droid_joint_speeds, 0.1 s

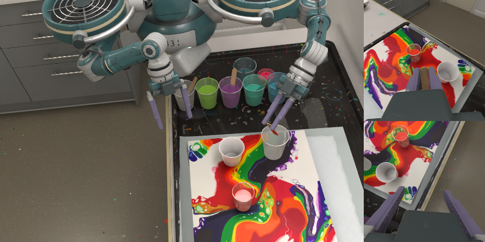R joints 90 15 -64 93 -106 105 -128, 396 -23 285, 32 12 -94, 34 -94 0, 80. L joints 82 78 -77 98 117 -54 -32, 421 248 253, 48 -57 -66, -72 -69 8, 17. Torso joints 531. Camera 1138 62 1168, -64 -6 -77, 4 99 -11

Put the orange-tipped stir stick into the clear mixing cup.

[0.00, 0.00, 0.00, 0.00, 0.00, 0.00, 0.00, 0.00, -0.47, 0.03, -0.13, -0.02, 0.13, 0.47, -0.44, 0.82, 0.000]
